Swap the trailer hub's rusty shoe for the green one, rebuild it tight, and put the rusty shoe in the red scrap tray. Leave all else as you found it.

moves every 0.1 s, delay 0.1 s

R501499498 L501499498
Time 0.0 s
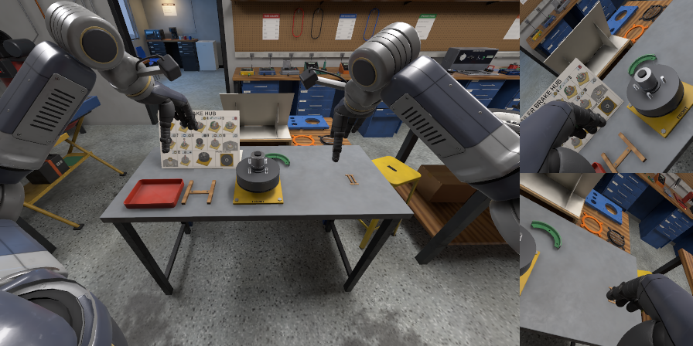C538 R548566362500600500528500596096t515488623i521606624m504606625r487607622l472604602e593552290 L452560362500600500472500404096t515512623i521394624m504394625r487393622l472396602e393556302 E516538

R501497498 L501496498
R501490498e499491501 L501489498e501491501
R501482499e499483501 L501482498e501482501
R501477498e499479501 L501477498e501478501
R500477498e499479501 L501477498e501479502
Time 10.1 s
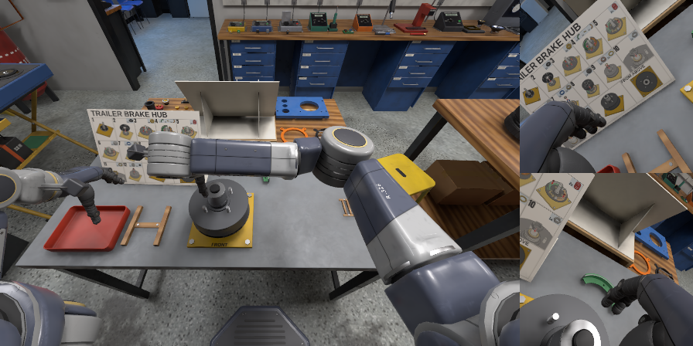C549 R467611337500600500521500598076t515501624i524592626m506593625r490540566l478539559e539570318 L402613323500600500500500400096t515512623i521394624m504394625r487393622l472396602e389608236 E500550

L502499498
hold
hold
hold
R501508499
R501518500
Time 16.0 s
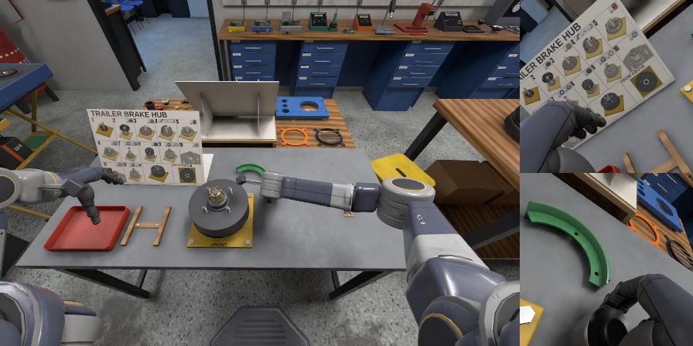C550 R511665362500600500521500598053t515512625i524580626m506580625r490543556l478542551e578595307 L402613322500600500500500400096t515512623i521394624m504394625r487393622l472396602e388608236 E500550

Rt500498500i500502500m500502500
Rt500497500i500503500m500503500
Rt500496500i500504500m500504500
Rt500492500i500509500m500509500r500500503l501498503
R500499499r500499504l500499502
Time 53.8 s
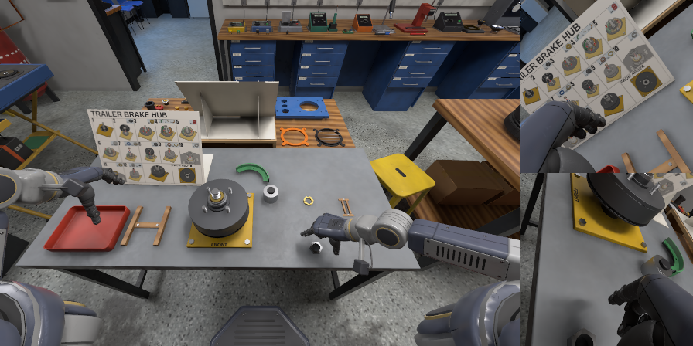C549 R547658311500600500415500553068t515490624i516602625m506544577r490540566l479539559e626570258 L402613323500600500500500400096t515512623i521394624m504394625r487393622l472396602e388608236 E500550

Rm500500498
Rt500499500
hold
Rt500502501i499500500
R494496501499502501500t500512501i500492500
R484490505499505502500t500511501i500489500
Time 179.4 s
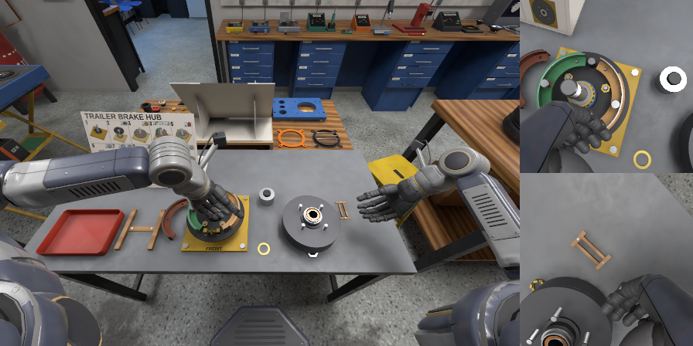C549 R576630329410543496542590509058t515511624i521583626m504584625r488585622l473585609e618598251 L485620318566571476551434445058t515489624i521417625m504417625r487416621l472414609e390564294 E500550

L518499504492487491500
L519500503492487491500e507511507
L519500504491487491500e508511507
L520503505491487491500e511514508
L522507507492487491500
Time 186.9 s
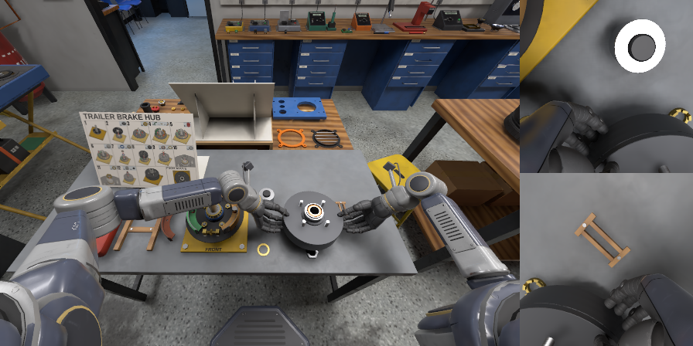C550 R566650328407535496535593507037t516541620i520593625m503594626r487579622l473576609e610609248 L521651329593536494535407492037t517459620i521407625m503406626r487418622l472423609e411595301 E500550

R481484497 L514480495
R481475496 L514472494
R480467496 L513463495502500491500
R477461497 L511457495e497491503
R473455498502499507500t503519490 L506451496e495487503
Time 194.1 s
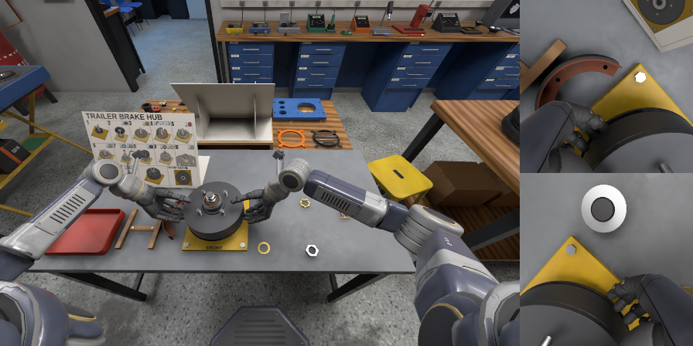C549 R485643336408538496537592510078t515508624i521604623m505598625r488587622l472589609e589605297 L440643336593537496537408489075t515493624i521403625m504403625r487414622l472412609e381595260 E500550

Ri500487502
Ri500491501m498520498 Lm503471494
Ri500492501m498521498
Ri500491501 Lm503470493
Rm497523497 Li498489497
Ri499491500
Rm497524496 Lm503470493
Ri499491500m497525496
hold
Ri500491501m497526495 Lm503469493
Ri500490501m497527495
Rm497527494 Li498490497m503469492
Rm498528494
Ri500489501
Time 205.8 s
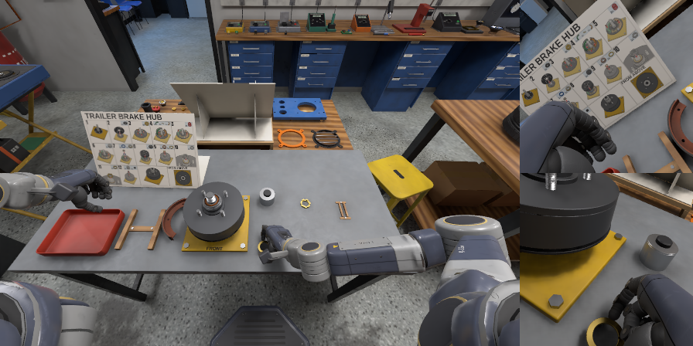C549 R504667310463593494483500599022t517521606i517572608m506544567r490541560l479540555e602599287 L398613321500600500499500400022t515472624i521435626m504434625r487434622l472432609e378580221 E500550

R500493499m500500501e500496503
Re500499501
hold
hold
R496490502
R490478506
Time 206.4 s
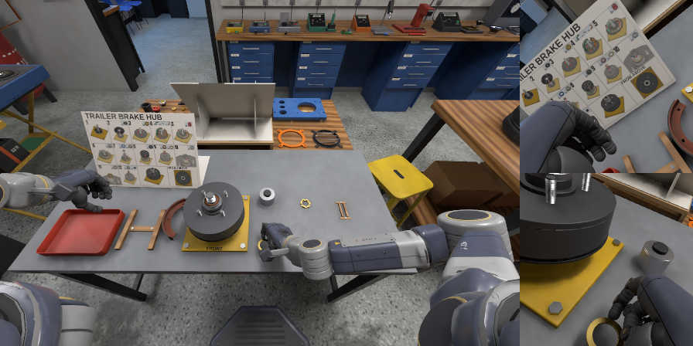C549 R503664311463593494483500599022t517521606i517572608m506544568r490541560l479540554e602596290 L398613321500600500499500400022t515472624i521435626m504434625r487434622l472432609e378580221 E500550

R484466509e488488520
R481458512e484482525
R479455512e482480526
R478455512e480480525
R478455513e478478524
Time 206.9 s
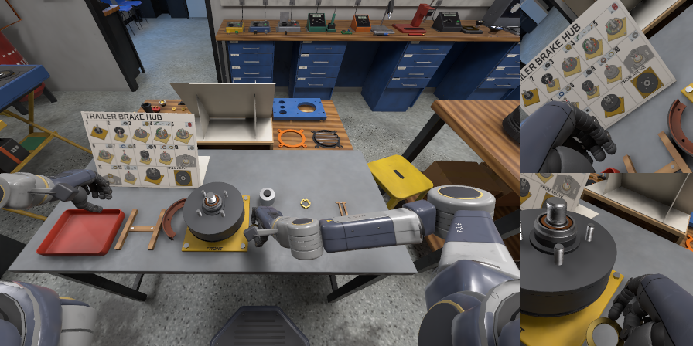C549 R495646317463593494483500599022t517521606i517572608m506544568r490541560l479540554e596589300 L398613321500600500499500400022t515472624i521435626m504434625r487434622l472432609e378580221 E500550

R476457514e476477523
R470464517e470481522
R464473521e465486520
R460484524501501501500e462492517
R460494524e460496513
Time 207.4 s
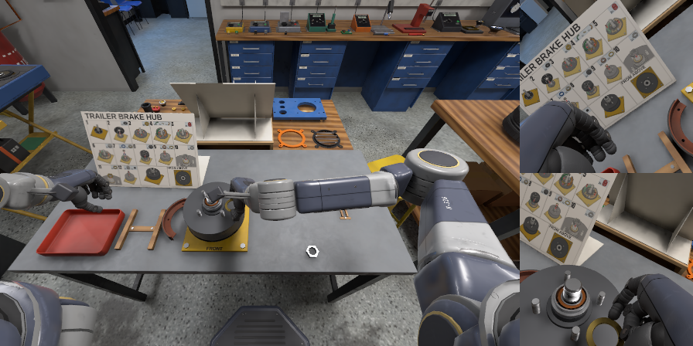C549 R476624328463593494483500599022t517521606i517572608m506544568r490541560l479540554e575577315 L398614321500600500499500400022t515472624i521435626m504434625r487434622l472432609e379580221 E500550

R468499519e470497509
R478502513
R490502506
Rt500501500
hold
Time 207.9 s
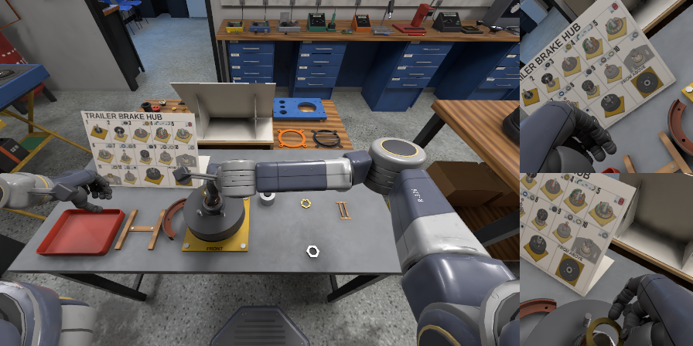C550 R463624336463593494484500599022t517521606i517572608m506544568r490541560l479540554e566576317 L398613321500600500499500400022t515472624i521435626m504434625r487434622l472432609e379579221 E500550

hold
R501507499i500497499r500500501
R500513499
R501513500
R501511499
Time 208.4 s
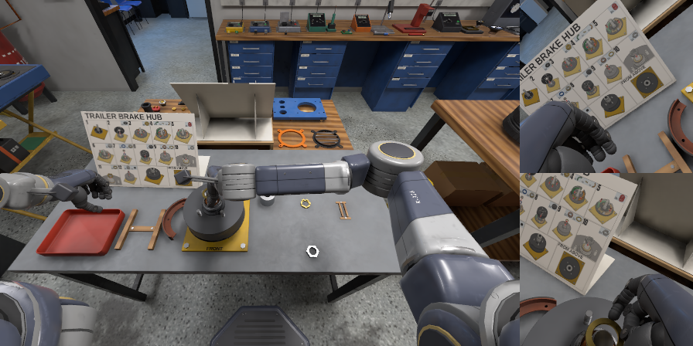C549 R463627336463593494484499599022t517521607i517571608m506544568r490541560l479541554e565579317 L398613321500600500499500400022t515472624i521435626m504434625r487434622l472432609e379579221 E500550

R501510499
R501511498
R501512499e500504499
R502512499i500498499
R501507499t500501500i500499500
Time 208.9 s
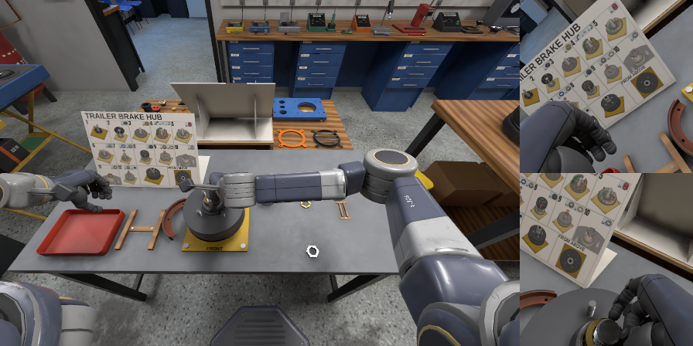C549 R463634336463593494484499599022t517521607i517571608m506544568r490541560l479541554e565582316 L398613321500600500499500400022t515472624i521435626m504434625r487434622l472432609e379580221 E500550

Rt500499500i500501500
Rt500497500i500502500
Rt499496500i499504500
Rt499495501i499505500
Rt499496501i500505500m500500503r500500502l500500502
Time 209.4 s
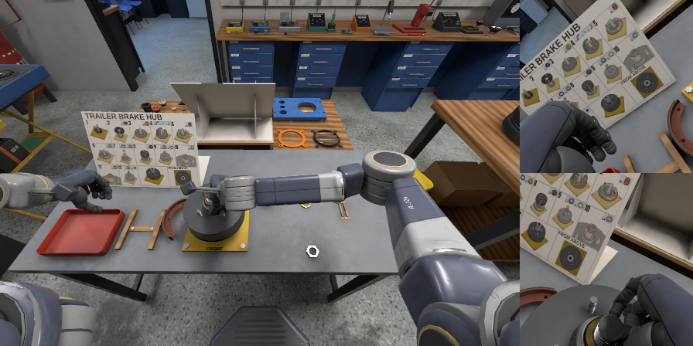C549 R463636336463593495484499599027t517517607i516574608m506544568r490541560l479541554e565583316 L398613321500600500499500400022t515472624i521435626m504434625r487434622l472432609e379580221 E500550

Rt498497501m500500504r500499503l500499504
Rt498497501m500500505r500499503
Rm500500503r500500502l500499503
R501498499t500500499m500500503r500500502
R501487499t501502499m500500503r500500502
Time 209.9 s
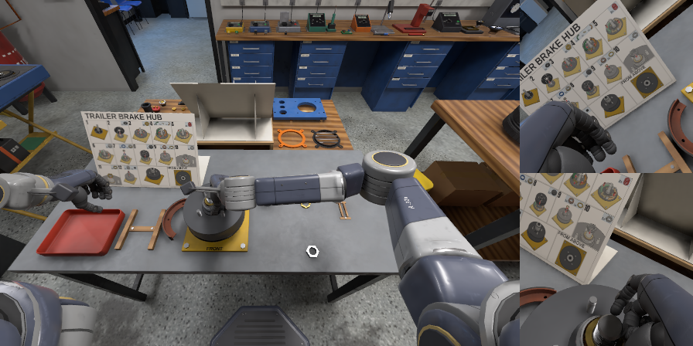C549 R463636336463593494484499599033t515513608i516578608m506543573r490540564l478539558e565583316 L398613321500600500499500400022t515472624i521435626m504434625r487434622l472432609e379580221 E500550

R501476499
R500472499m500501501e500484504
R501474499m500500499e500483504
R501484499m500500499
R501494499
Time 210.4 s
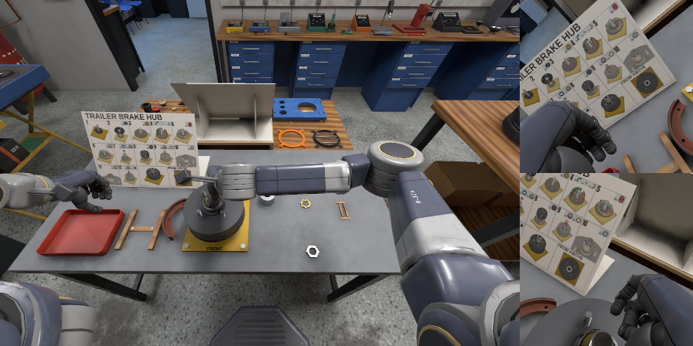C549 R463625336463593495484499599031t516515607i516578608m506544575r490540566l478539559e565577317 L398614321500600500499500400022t515472624i521435626m504434625r487434622l472432609e379580221 E500550

L501499499
hold
hold
Rt501498504i500503505m500500504
Rt502492512i501512514m499505522
Rt501482515i502521515m499522541
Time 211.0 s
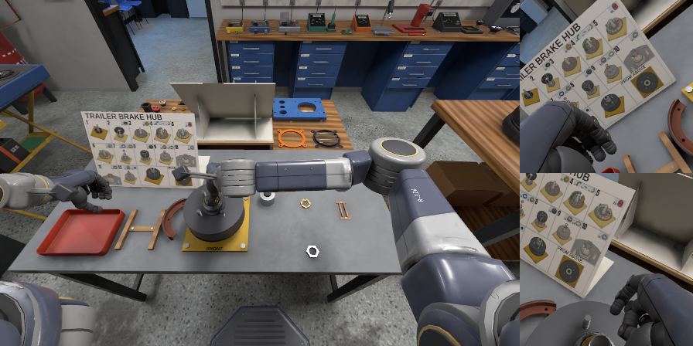C549 R463623336463593495484499599033t517514610i516581612m506543578r490540566l478539559e565576317 L398613321500600500499500400022t515472624i521435626m504434625r487434622l472432609e379580221 E500550

Rt497478511i504522509m500554543
Rt499483504i506510503m501552526
Rt499490500i505504500m501535507
Rt500496499m501517500
hold
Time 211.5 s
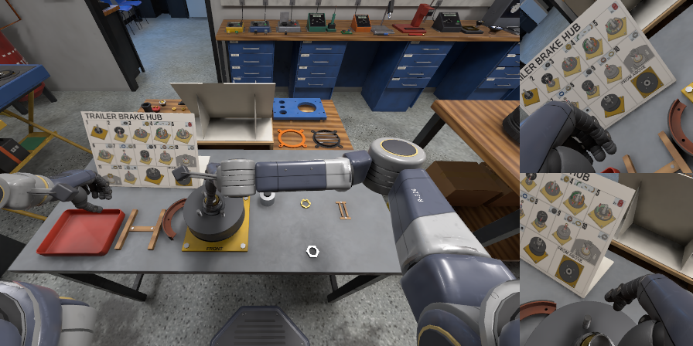C549 R463623336463593495484499599096t516488623i523603625m506602625r490540566l478539559e565576317 L398613321500600500499500400022t515472624i521435626m504434625r487434622l472432609e379580221 E500550

Ri501503499
hold
hold
hold
R509495496500500499500t500512501i500493501m500493500
R518491493500501498500t500517501i500488501m500488500
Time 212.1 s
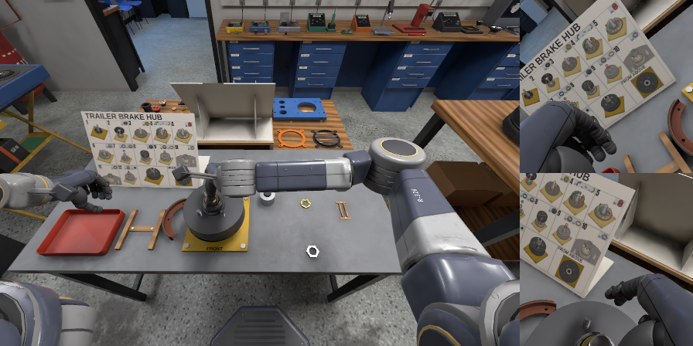C549 R463623335463593494484500599096t515489623i524605625m506606625r490540566l478539559e565576317 L398614321500600500499500400022t515472624i521435626m504434625r487434622l472432609e379580221 E500550

R531493489500502496500t499515501i500489500m500488500e521492497
R542498485500502495500t499513500i500494499m500488500e530491494
R547503483500503494500t500507500i500492499m500488500e531496491
R547507483500503494500t500507500i500489500m500488500e532497489
R546512483500503494500i500490500m500495500e531498487
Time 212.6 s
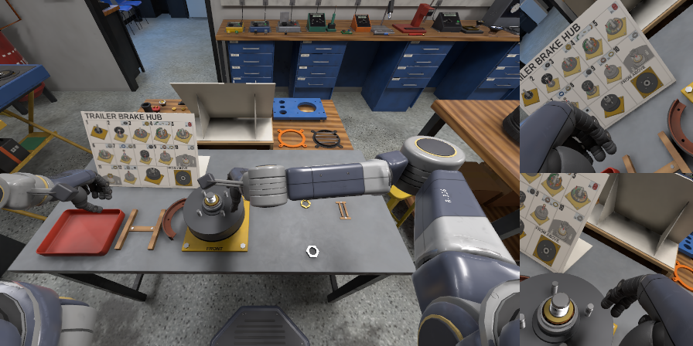C549 R486622328472596496489501599059t515511624i524585625m506584625r490540566l478539559e582573313 L398613321500600500499500400022t515472624i521435626m504434625r487434622l472432609e379580221 E500550

R545516484500503493500i500495500m500496500e529502485
R543519484500503493500t500503500i500499500e528503484
R542521484500503494500t500507499i500498499m500496499r500500498l501500498e526501483
R542523485500503494500t500499500i500499500m500499500r500500501l501500500e527502481
R542523485501503494500t500498500r500500501e526500480
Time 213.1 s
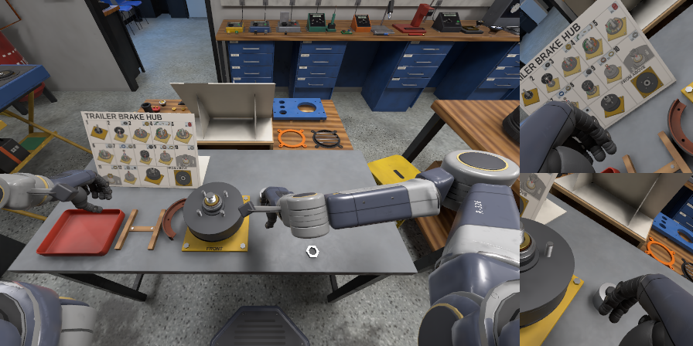C549 R510634319483599498495501600048t515517624i524579625m506579625r490540565l479539558e598574303 L398613321500600500499500400022t515472624i521435626m504434625r487434622l472432609e379580221 E500550

R541522484501503494500i500501500m500501500l500500501
R542522485500503493500
R542523485500503493500e524498476
R541523485500503494500e521495476
R538526485500503495500e517498477
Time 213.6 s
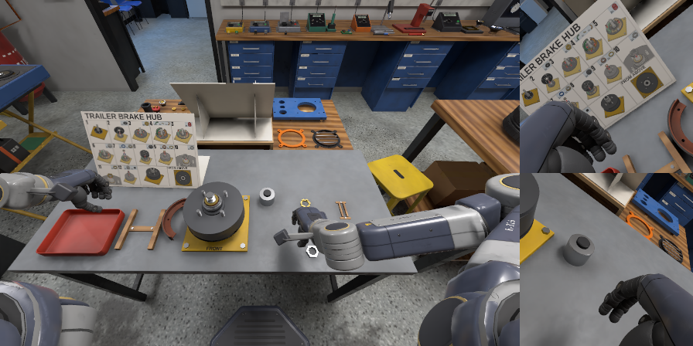C549 R531645312493600500500500600052t515514624i524580625m506580625r490540566l479539559e609574293 L398613321500600500499500400022t515472624i521435626m504434625r487434622l472432609e378580221 E500550

R533529487500502495500
R522527492500501496500
R510523496
R503514498
hold
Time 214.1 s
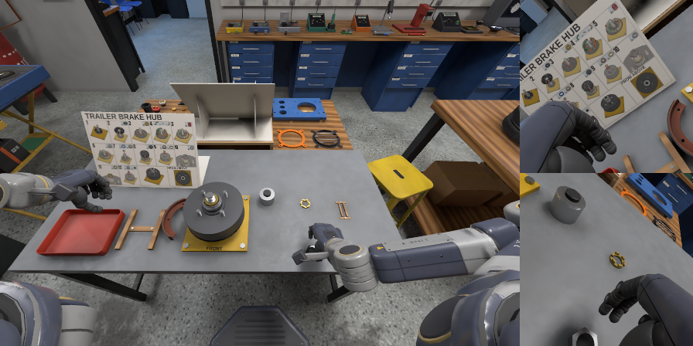C549 R544660308500600500503500600052t515514624i524580625m506580625r490540566l479539559e615577283 L398613321500600500499500400022t515472624i521435626m504434625r487434622l472432609e378580221 E500550

hold
hold
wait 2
R501499500
hold
hold
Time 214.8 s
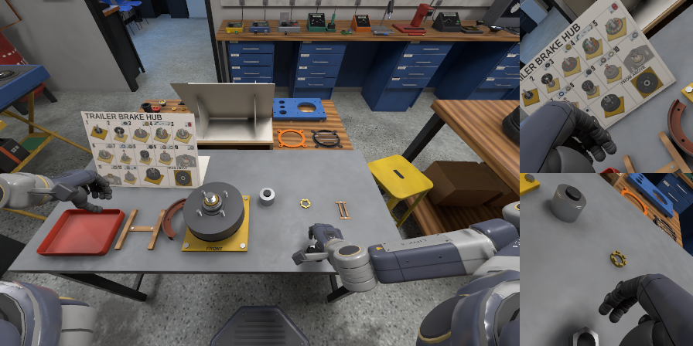C549 R544660308500600500503500600052t515514624i524580625m506580625r490540566l479539559e615577283 L398613321500600500499500400022t515472624i521435626m504434625r487434622l472432609e378580221 E500550

R500499499
hold
R500501499
R500507499500501500500
R500512499
R500515499e496510502
R500515499501501500500e496510502
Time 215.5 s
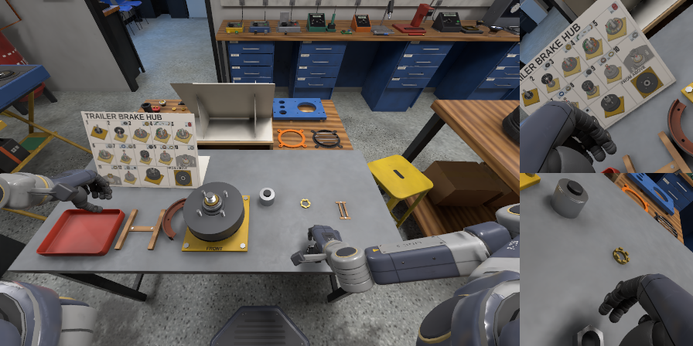C549 R543664308500600500504500600052t515514624i524580625m506580625r490540566l479539559e614580284 L398613321500600500499500400022t515472624i521435626m504434625r487434622l472432609e378580221 E500550

R501513499
R501511499500500500500
R500506499
hold
hold
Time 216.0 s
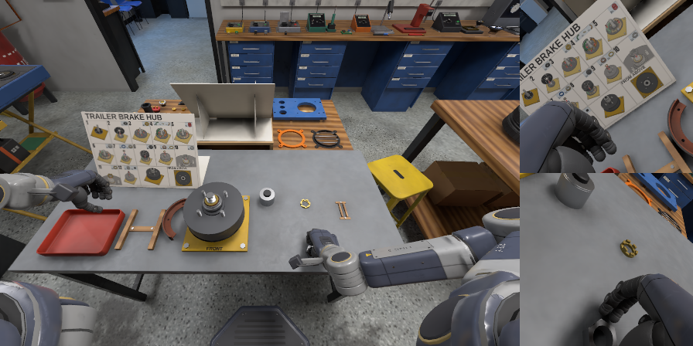C549 R543669308500600500504500600052t515514624i524580625m506580625r490540566l479539559e613584283 L398614321500600500499500400022t515472624i521435626m504434625r487434622l472432609e378580221 E500550

Rt500504500i500496500m500496500
Rt500505500i500495500m500495500
Rt500505500
R501500499t500504500i500496500m500496500
Rt500504500i500496500m500496500
Rt500504500i500496500m500496500
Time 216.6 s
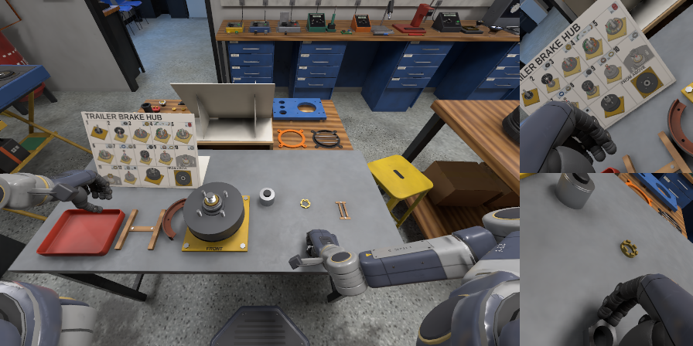C549 R543669308500600500504500600040t515519624i524574625m506574625r490540566l479539559e613584283 L398614321500600500499500400022t515472624i521435626m504434625r487434622l472432609e378580221 E500550

Rt500504500i500496500m500496500
Rt500504500i500496500m500496500
Rt500504500i500496500m500499500
Rt500501500i500501500
Rt500506499i500499500m500498500r500500499l500500499
Rt501511498i499496499m500495499r500500497l500500497
